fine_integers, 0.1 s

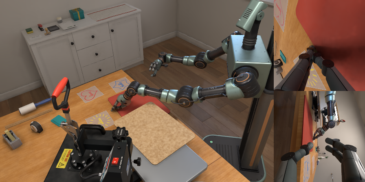R 629 -205 86, 20 98 0, 0 0 100, 32, tips 0 -25 146, 12 24 147, -12 24 147. L 810 146 9, 58 0 -81, -81 0 -58, 0, tips 0 -20 142, 12 -22 158, -12 -22 158. Camera 322 1244 1062, 23 -76 -61, -97 -23 -8
62928,-20520,8582,2136,21131,21169,3154,0,-2498,14567,1151,2366,14677,-1152,2366,14677,80986,14555,892,-18603,18681,-6031,0,0,-2050,14161,1151,-2160,15765,-1151,-2151,15766

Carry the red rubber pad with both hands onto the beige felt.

62941,-20516,8559,2141,21137,21169,3205,0,-2529,14574,1151,2402,14685,-1152,2402,14685,80942,14551,1001,-18628,18701,-5999,0,0,-3203,13060,1151,-1407,15677,-1152,-1697,15715
